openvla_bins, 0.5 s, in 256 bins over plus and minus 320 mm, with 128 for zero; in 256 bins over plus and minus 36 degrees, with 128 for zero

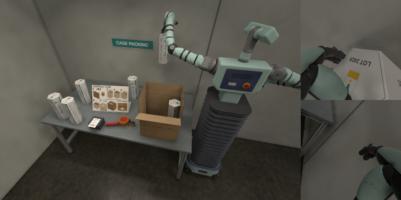R 1006 -101 1448, 0 78 63, -60 -50 62, 81, tips 13 -31 89, 18 110 90, 4 111 91. L 147 -649 1415, 0 77 64, 33 61 -73, 81, tips 12 14 101, 18 -98 98, 4 -98 100. Base. Camera 1157, 0 -77 -64

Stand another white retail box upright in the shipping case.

128 129 127 128 128 128 255 128 128 128 128 128 128 128 128 128 128 129 125 129 128 128 255 128 128 128 128 128 128 128 128 128 89 110 129
